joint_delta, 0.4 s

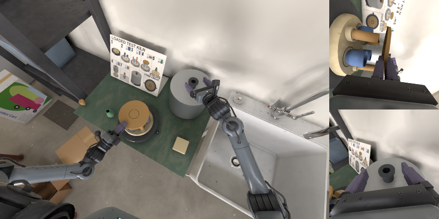R joints 29 19 -39 90 -19 -24 -143, 656 5 285, 74 60 -32, 63 -78 0, 94. L joints -15 60 -61 101 61 20 -43, 353 304 156, 94 -33 2, -2 0 100, 10. Torso joints 550. Base. Head 20 66. Camera 216 20 860, 38 14 -91, 34 -94 0

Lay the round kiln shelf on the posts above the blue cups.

R500499500499500500500500 L507469503454499522512490 B500500500 E499500
